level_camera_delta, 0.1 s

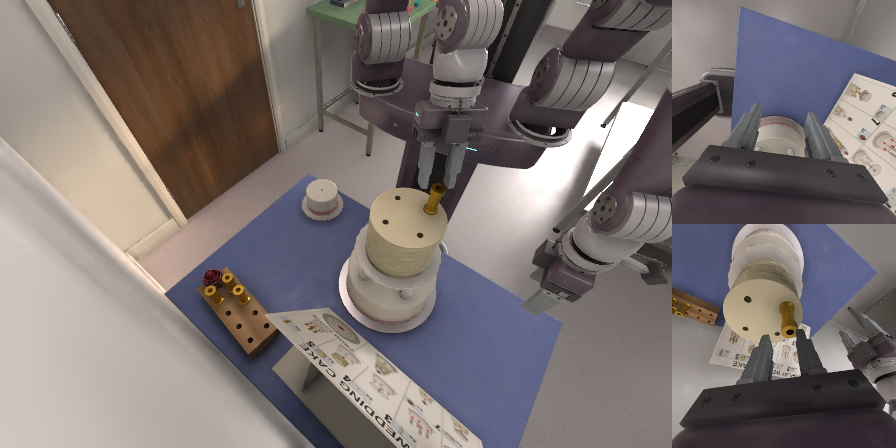R 173 375 374, 1 94 -33, 100 0 1, 34. L 364 516 232, 0 100 -1, -55 -1 -83, 60. Base. Camera 765, 0 80 60, 100 0 0

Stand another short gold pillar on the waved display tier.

R464496493500500500500 L500500500500500500500 B500500500
